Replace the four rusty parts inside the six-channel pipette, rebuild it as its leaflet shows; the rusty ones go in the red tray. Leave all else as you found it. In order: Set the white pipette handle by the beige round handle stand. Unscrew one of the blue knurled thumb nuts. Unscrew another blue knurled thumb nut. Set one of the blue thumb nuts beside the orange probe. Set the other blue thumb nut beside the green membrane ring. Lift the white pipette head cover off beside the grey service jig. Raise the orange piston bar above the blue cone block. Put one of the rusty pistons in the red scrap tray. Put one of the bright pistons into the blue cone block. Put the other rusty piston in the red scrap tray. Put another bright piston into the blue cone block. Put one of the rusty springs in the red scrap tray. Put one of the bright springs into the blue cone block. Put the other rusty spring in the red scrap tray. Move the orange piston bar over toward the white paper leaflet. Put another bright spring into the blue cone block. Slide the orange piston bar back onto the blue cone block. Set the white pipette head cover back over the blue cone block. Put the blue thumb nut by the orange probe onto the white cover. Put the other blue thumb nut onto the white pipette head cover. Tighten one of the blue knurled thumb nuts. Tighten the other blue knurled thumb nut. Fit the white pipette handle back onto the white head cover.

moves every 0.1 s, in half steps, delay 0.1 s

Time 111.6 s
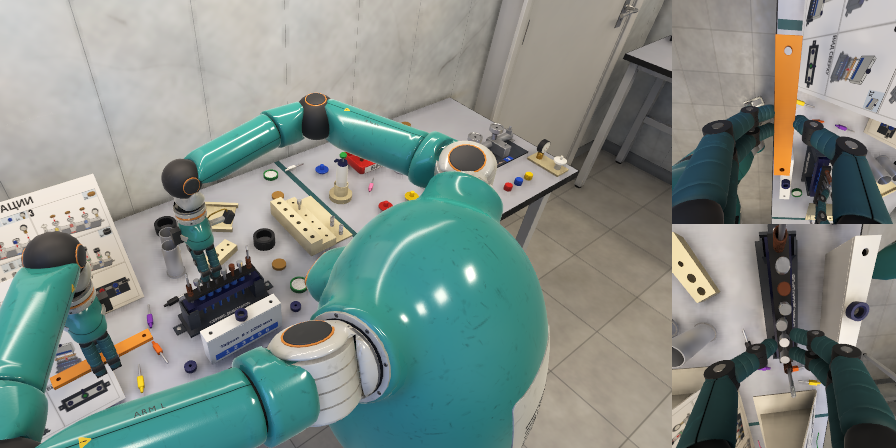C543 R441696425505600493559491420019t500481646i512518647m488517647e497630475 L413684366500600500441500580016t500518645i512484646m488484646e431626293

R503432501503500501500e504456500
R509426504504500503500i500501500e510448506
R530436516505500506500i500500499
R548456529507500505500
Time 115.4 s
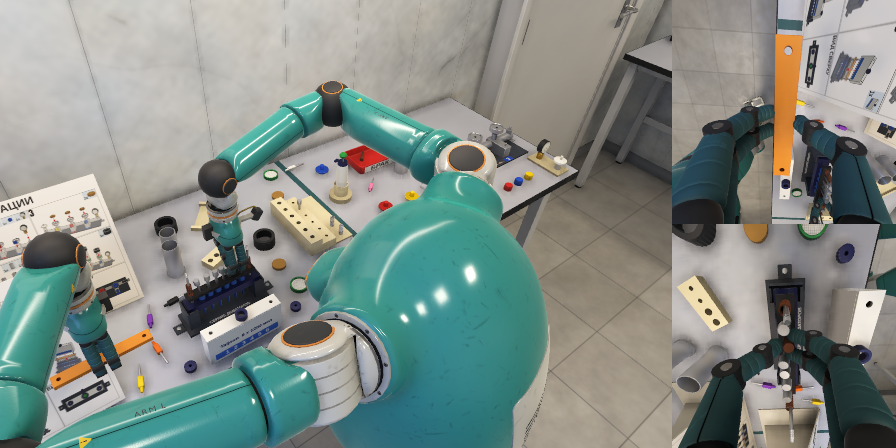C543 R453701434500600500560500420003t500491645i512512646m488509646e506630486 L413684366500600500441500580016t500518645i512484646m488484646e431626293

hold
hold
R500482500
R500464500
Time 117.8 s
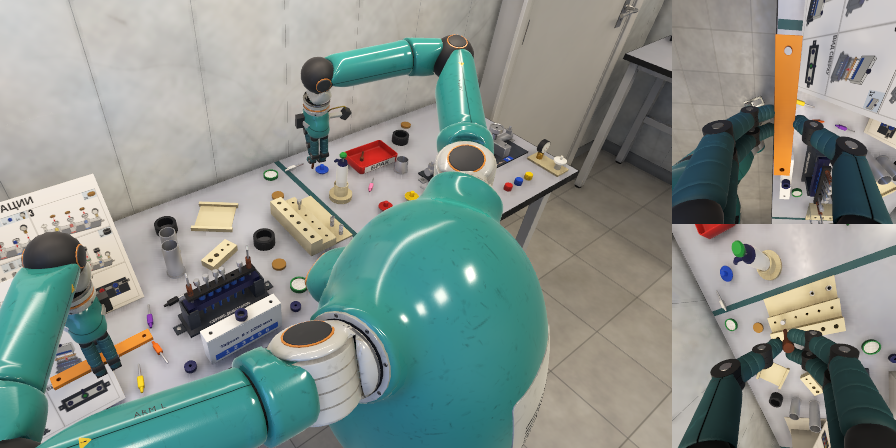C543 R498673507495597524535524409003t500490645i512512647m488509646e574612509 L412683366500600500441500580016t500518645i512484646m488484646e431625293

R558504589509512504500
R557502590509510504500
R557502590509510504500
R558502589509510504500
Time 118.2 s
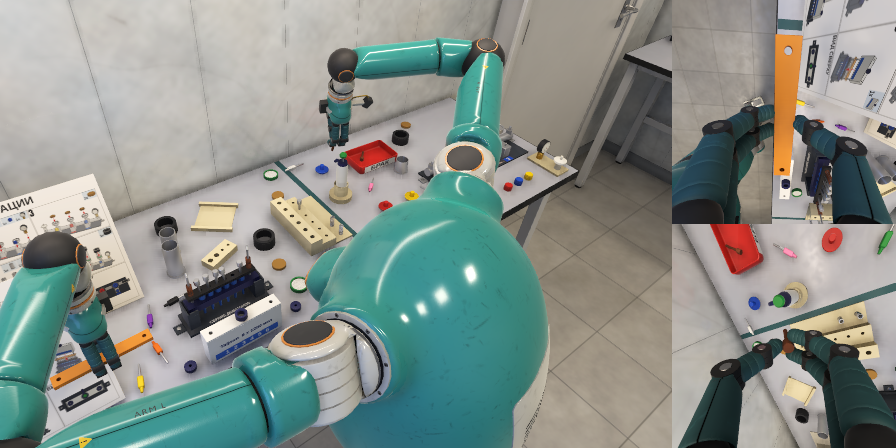C543 R512674529494595531525531408003t500490645i512512647m488509646e589613506 L413684366500600500441500580016t500518645i512484646m488484646e431626293

R558502589509510504500
R557506590509510504500
R556518588509510504500
R555528587507508505500
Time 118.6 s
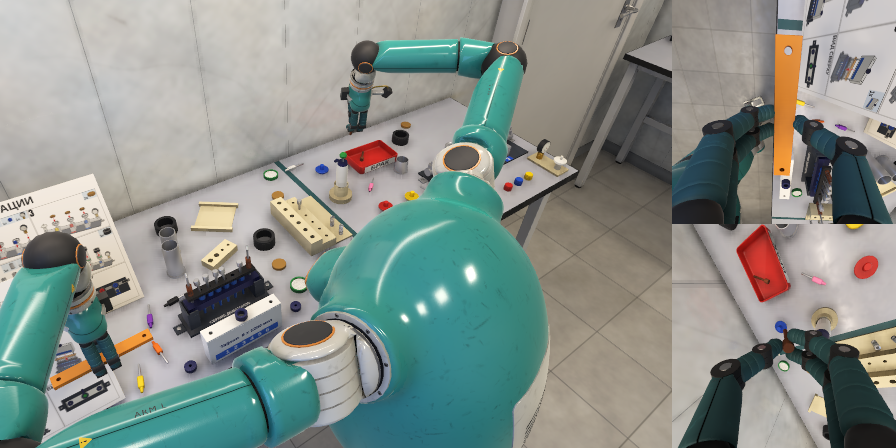C543 R525677549494593537517537409003t500490645i512512647m488509646e598612503 L413684366500600500441500580016t500518645i512484646m488484646e431626293

R552538586507508505500
R550544582508508503500
R547546575506506504500
R544544570504504504500 Lt500484494i500511497m500512496
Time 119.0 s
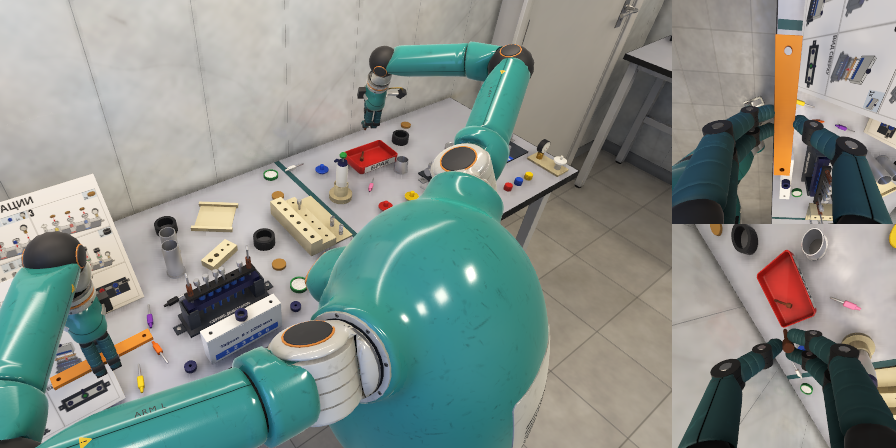C543 R535687567493591541511542410003t500490645i512512647m488509646e600614502 L413684366500600500441500580016t500518645i512484646m488484646e431626293

R538542557504504503500
R529538544505502502500
R516534528503502501500
R506530513 Li500513495m500513495
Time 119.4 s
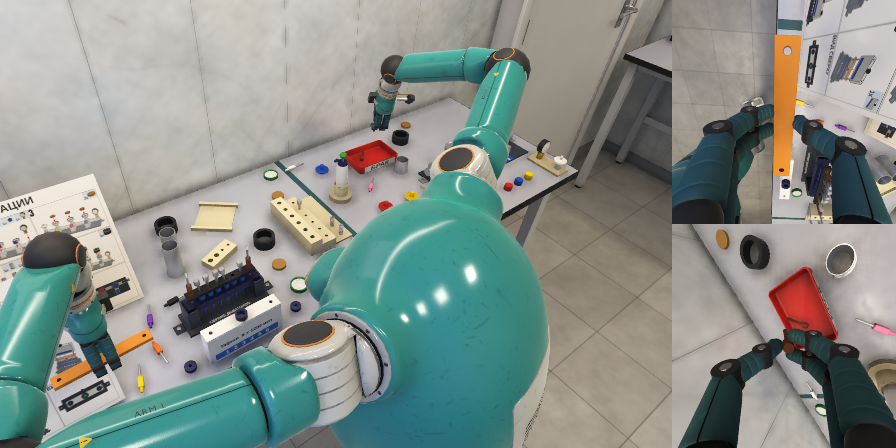C543 R541695576492590543509543410003t500490645i512512647m488509646e598616503 L413684366500600500441500580016t500517645i512483647m488484647e431626293

R502520504
hold
hold
hold
hold
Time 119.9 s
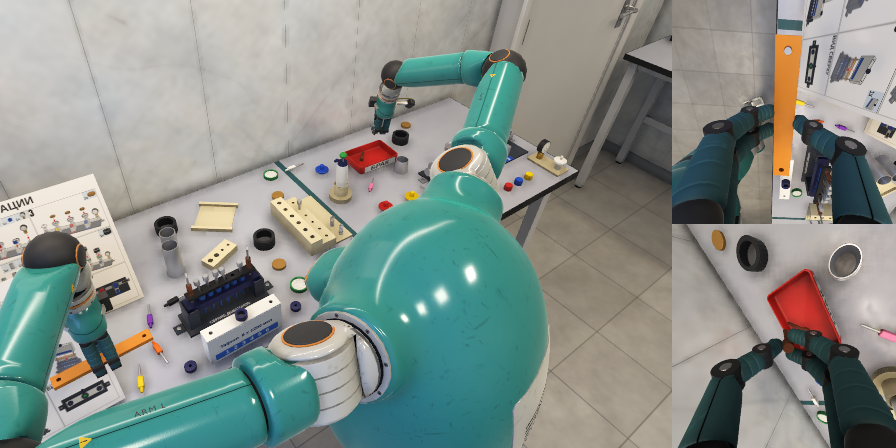C543 R541697576492590543509544410003t500491645i512512647m488509646e598617504 L413684366500600500441500580016t500517645i512483647m488484647e431626293

R501512506
R501526515
R503536523e479510511 Le500498500
R504542525
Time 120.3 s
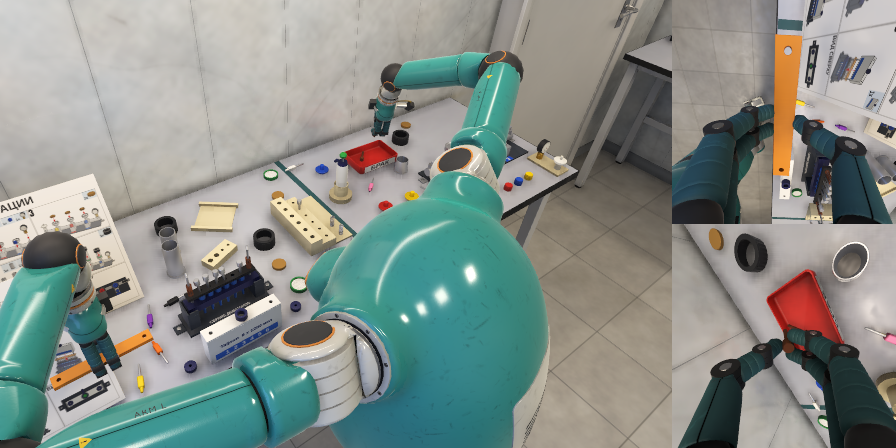C543 R541702579493590543509543410003t500491645i512512647m488509646e595619505 L413684366500600500441500580016t500517645i512483647m488484647e431625293

R502546526
R504552521
R502550513
R502546504
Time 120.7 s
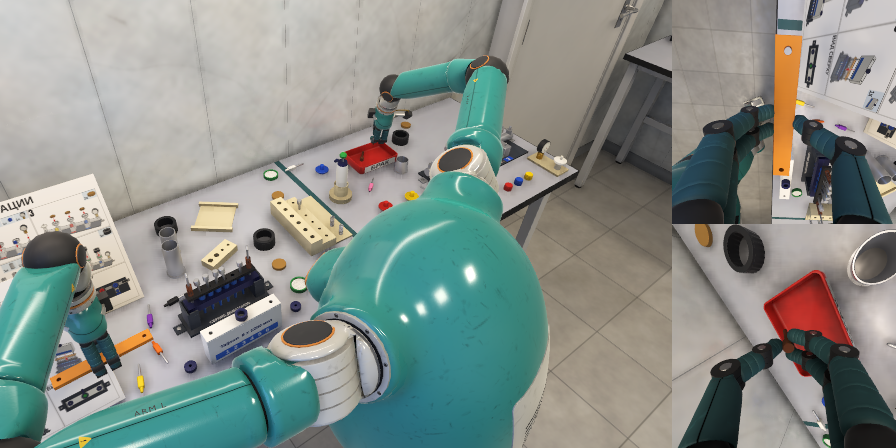C543 R542712583492590543509543410003t500491645i512512647m488509646e590624508 L413684366500600500441500580016t500517645i512483647m488484647e431625293

R500536500
R500526500
R501514502
R500504500
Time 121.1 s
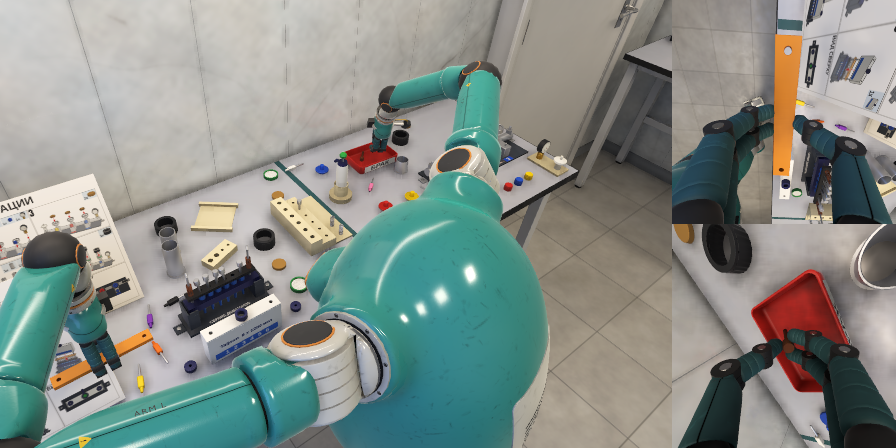C543 R542718583493590543509543410003t500491645i512512647m488509646e588626509 L413684366500600500441500580016t500517645i512483647m488484647e431625293

hold
hold
Rt500501500i500498499m500499500
Ri500499500m500499500
Rt500499500i500501500m500501500
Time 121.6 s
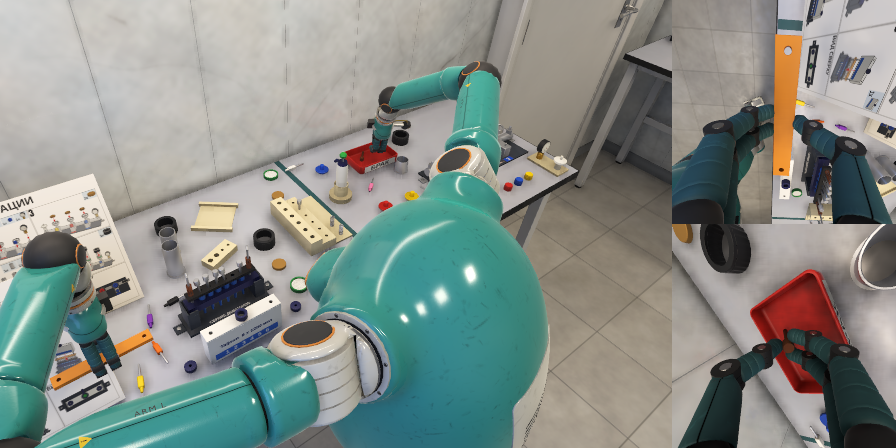C543 R542719583492590543509544410003t500490645i512512647m488509647e588626509 L413684366500600500441500580016t500517645i512483647m488484647e431625293

Rt500498500i500502500m500503500
Rt500497500i500504500m500504500
Rt500495500i500505500m500505500
Rt500493500i500506500m500507500
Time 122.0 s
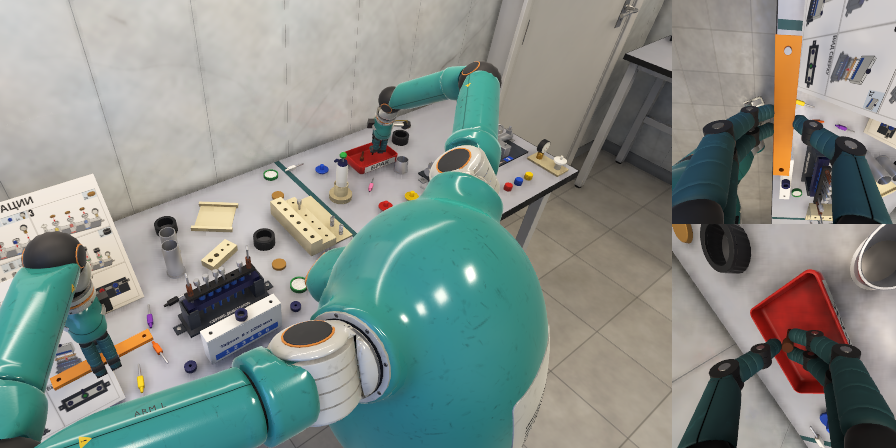C543 R542718583492590543509544410008t500488646i512515647m488512647e588626509 L413684366500600500441500580016t500517645i512483647m488484647e431625293

hold
hold
hold
Rt500499500
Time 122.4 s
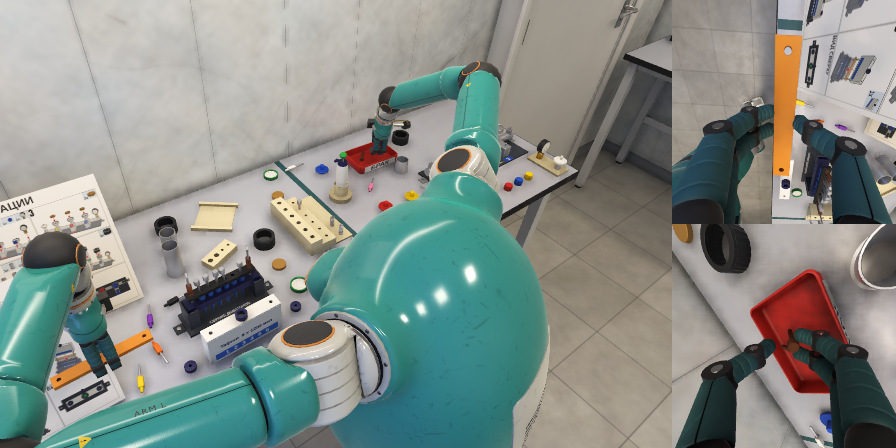C543 R542718583492590543509544410020t500482646i512520647m488518647e588626509 L413684366500600500441500580016t500517645i512483647m488484647e431625293

hold
hold
hold
R500498500
hold
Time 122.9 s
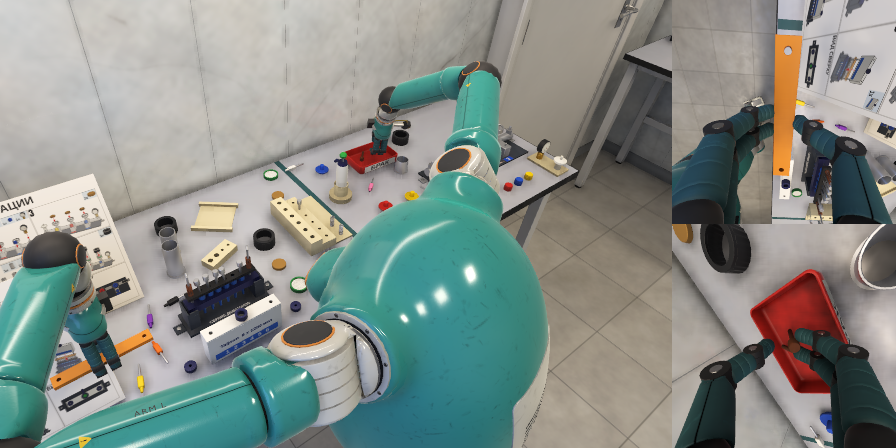C543 R542718583493590543509543410021t500481646i512520647m488518647e588626509 L413684366500600500441500580016t500517645i512483647m488484647e431625293

hold
hold
Ri500513500
hold
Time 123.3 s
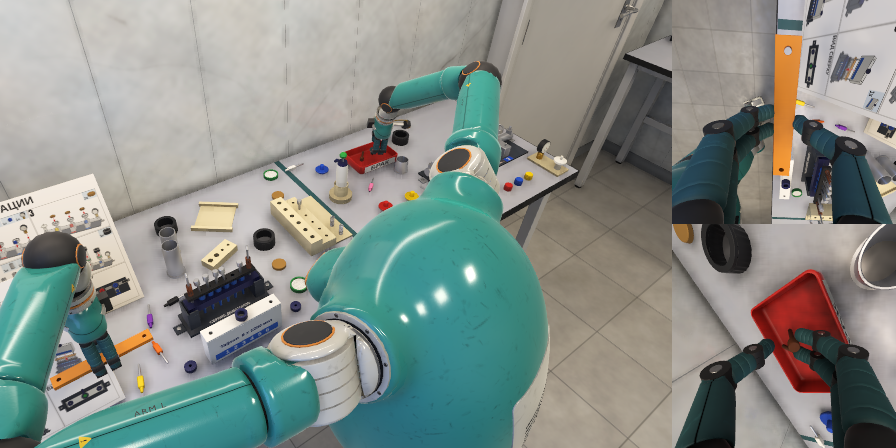C543 R542718583492590543509544410022t500481646i512522647m488518647e588626509 L413684366500600500441500580016t500517645i512483647m488484647e431625293

hold
hold
hold
hold
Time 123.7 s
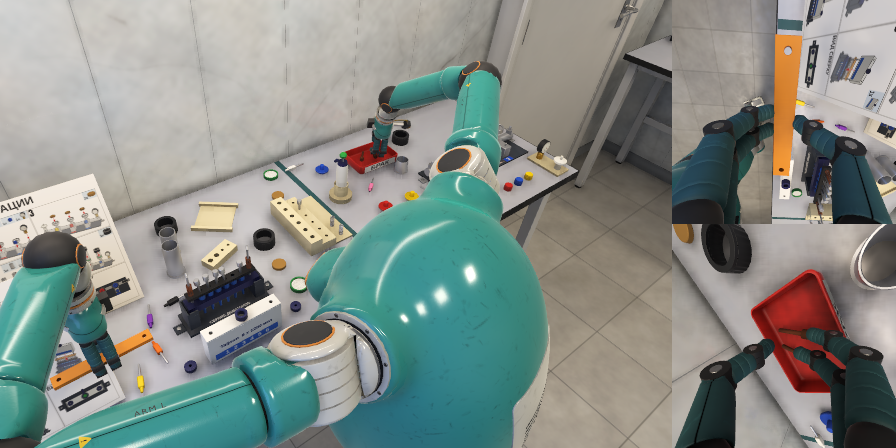C543 R542718583492590543509544410027t500481646i512533647m488518647e588626509 L413684366500600500441500580016t500517645i512483647m488484647e431625293

hold
hold
hold
R499484498t500498500i500493500m500502500
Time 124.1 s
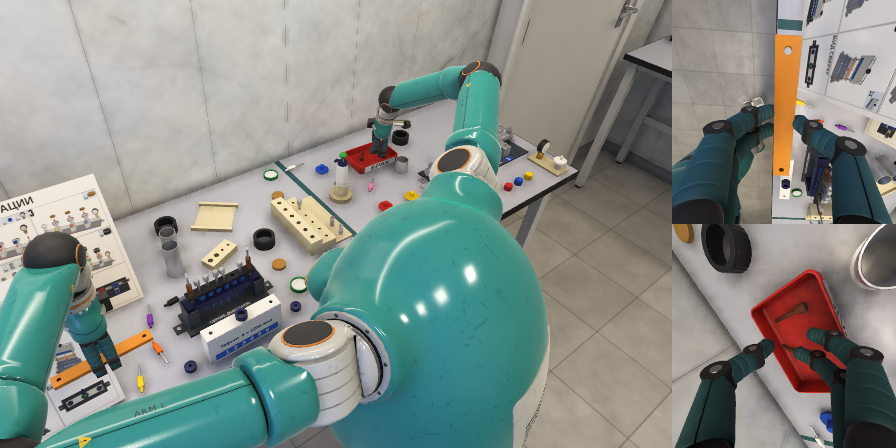C543 R542718583492590543509544410027t500481646i512533647m488518647e588626509 L413684366500600500441500580016t500517645i512483647m488484647e431625293

R496466497i500498500
R493452490t500498500i500489500m500502500
R485446479497498499500
R470440462494496496500
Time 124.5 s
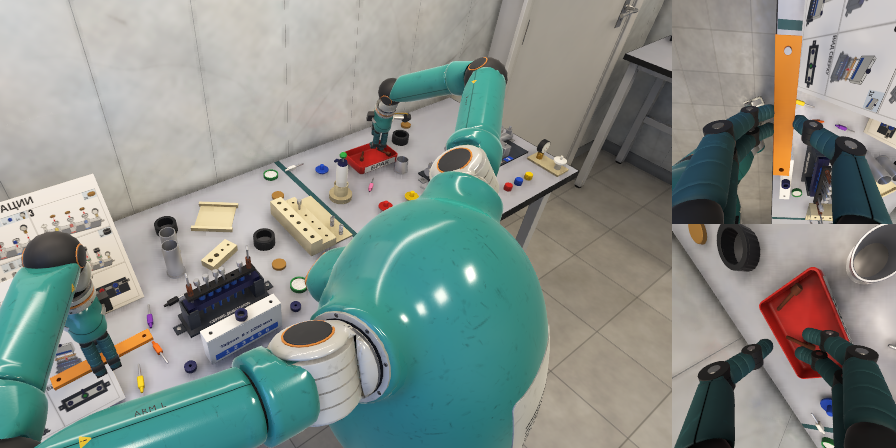C543 R540709581492590542510543410026t500479646i512524647m488520647e591622508 L413684366500600500441500580016t500517645i512483647m488484647e431625293

R457442446491496496500
R450442436487494496500
R447442430484494495500
R445442431483492493500
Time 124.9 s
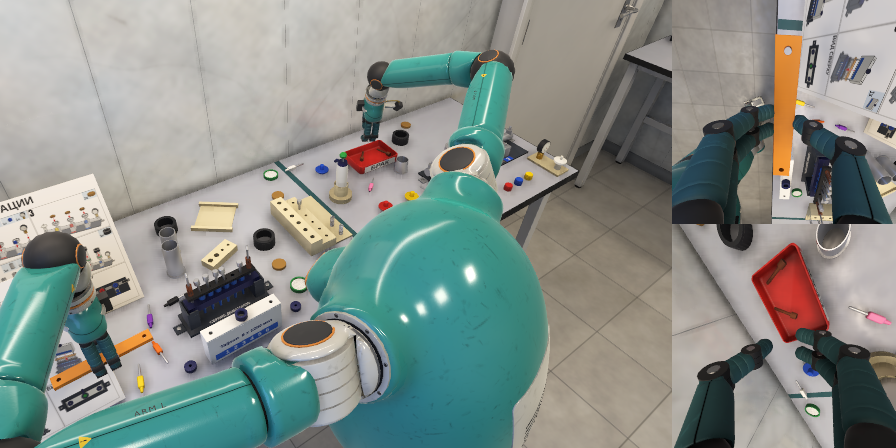C543 R530695567494594534515535407025t500479646i512521647m488520647e592618506 L413684366500600500441500580016t500517645i512483647m488484647e431625293

R445444431483492493500e476484505
R441452427481492494500
R439462423479490495500
R437484420479490493500
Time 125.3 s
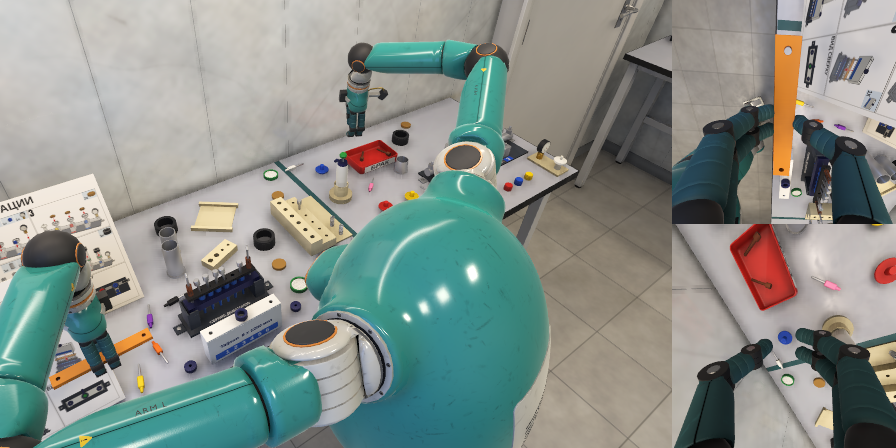C543 R517685550497598520523521405025t500479646i512521647m488520647e586615508 L413684366500600500441500580016t500517645i512483647m488484647e431625293

R435492421479492495500
R432498418480492496500
R434504417482490496500e445502510
R437520420482490496500e442504509
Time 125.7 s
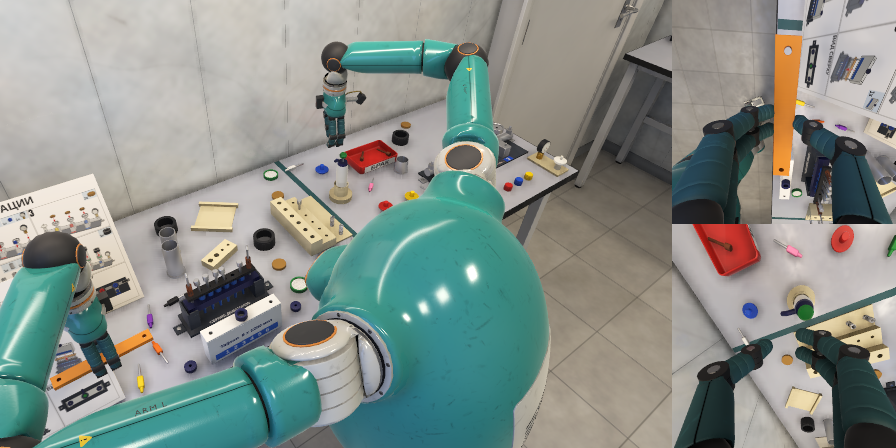C543 R503684532500600506530506405025t500479646i512521647m488520647e575616510 L412684366500600500441500580016t500517645i512483647m488484647e431625293

R439534423482492496500
R444538432486494498500
R452548439488494499500
R459548449490496498500
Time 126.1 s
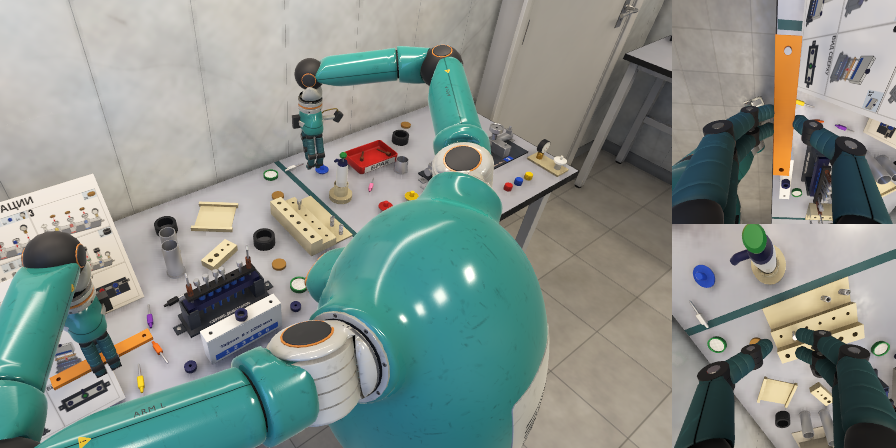C543 R490694515503600494536494407025t500479646i512521647m488520647e563620511 L413684366500600500441500580016t500517645i512483647m488484647e431625293

R467542461493498499500
R478536475
R492532488
R498520496
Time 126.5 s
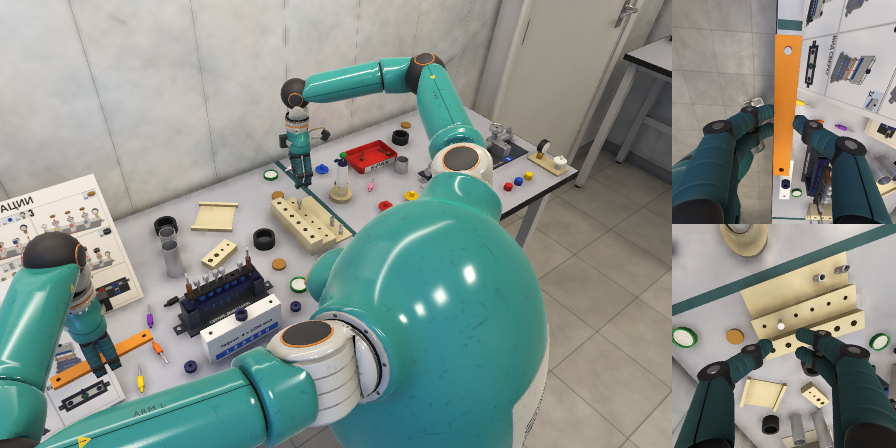C543 R486701510503600492536492407025t500479646i512521647m488520647e557625512 L412684366500600500441500580016t500517645i512483647m488484647e431625293

hold
hold
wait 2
R502514504
R501530506e493508499
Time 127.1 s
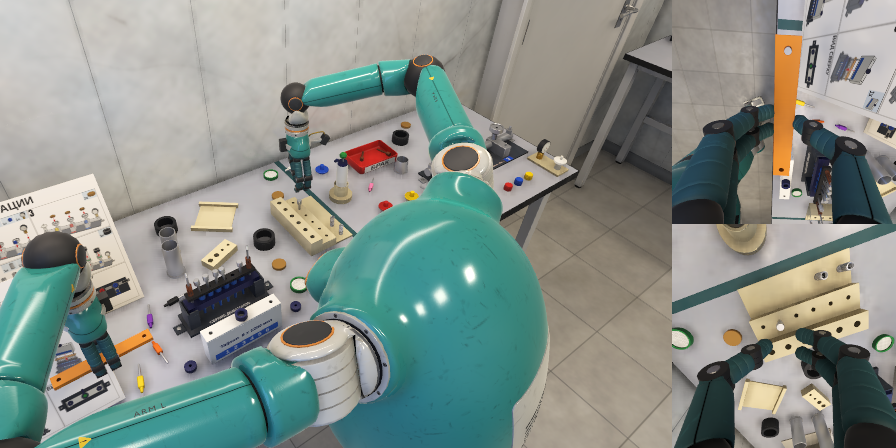C543 R486702510503600492536492407025t500479646i512521647m488520647e557626512 L413684366500600500441500580016t500517645i512483647m488484647e431625293

R498542505e488512499
R497544504
R499546503
R499538503
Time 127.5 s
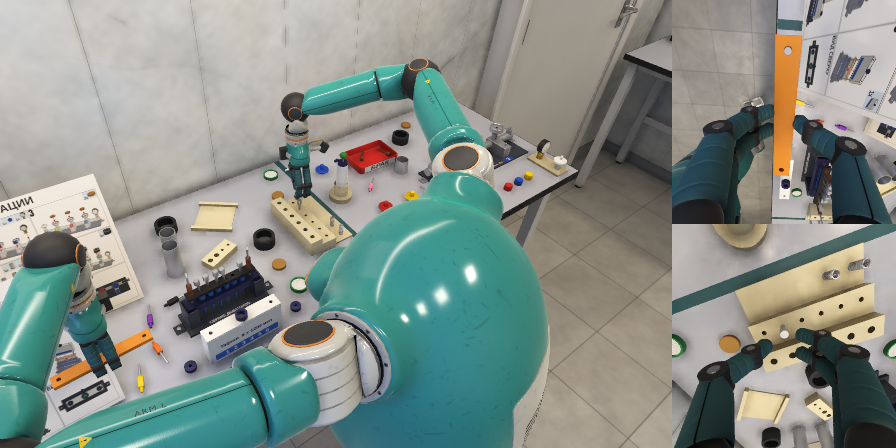C543 R486712511503600492536491407025t500479646i512521647m488520647e554629512 L413684366500600500441500580016t500517645i512483647m488484647e431625293

R501530502
R502524499
R500512500
R500504500
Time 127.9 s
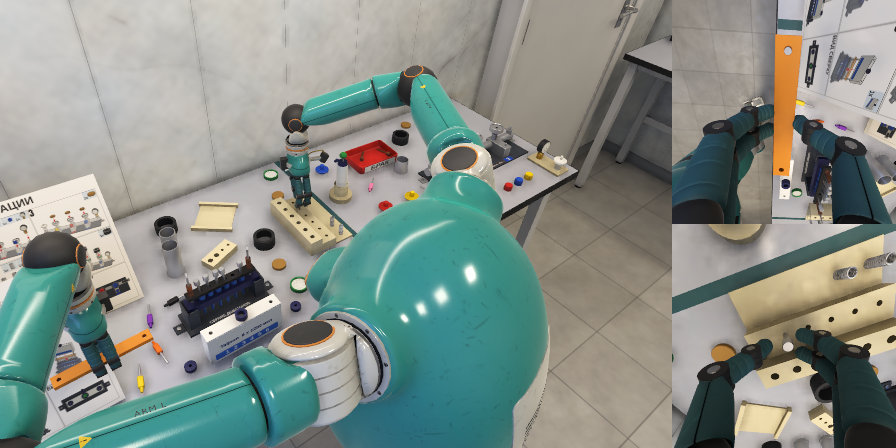C543 R486718511503600492536491407025t500479646i512521647m488520647e554632512 L413684366500600500441500580016t500517645i512483647m488484647e431625293

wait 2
Rt500505500i500494500m500495500
hold
Rt500505500i500494500m500495500
Rt500505500i500494500m500494500
